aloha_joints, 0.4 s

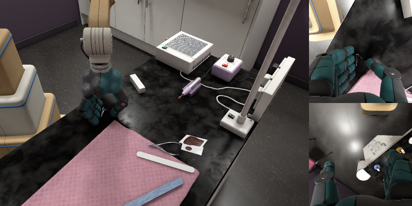R joints 51 13 52 15 -102 -83, 661 -241 967, 0 0 -100, 0 100 0, 156, tips 0 -96 181, 43 93 184, 14 93 184, -14 93 184, -43 93 184. L joints -14 37 98 -143 83 84, 296 468 777, 1 -1 -100, 12 99 0, 33, tips 0 30 180, 43 -29 184, 14 -29 184, -14 -29 184, -43 -29 184. Torso joints 642. Camera 896 525 1389, -71 13 -69, 13 99 6
[-0.239, 0.652, 1.719, -2.493, 1.445, 1.471, 0.21, 0.000, 0.030, 0.180, 0.043, -0.029, 0.184, 0.014, -0.029, 0.184, -0.014, -0.029, 0.184, -0.043, -0.029, 0.184, 0.895, 0.224, 0.915, 0.256, -1.782, -1.456, 1.00, 0.000, -0.096, 0.181, 0.043, 0.093, 0.184, 0.014, 0.093, 0.184, -0.014, 0.093, 0.184, -0.043, 0.093, 0.184, 0.642]

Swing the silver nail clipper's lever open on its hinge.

[-0.240, 0.656, 1.724, -2.489, 1.448, 1.475, 0.26, 0.000, 0.036, 0.180, 0.043, -0.031, 0.183, 0.014, -0.030, 0.184, -0.014, -0.030, 0.184, -0.043, -0.030, 0.184, 0.896, 0.224, 0.915, 0.256, -1.782, -1.455, 1.00, 0.000, -0.096, 0.181, 0.043, 0.093, 0.184, 0.014, 0.093, 0.184, -0.014, 0.093, 0.184, -0.043, 0.093, 0.184, 0.642]
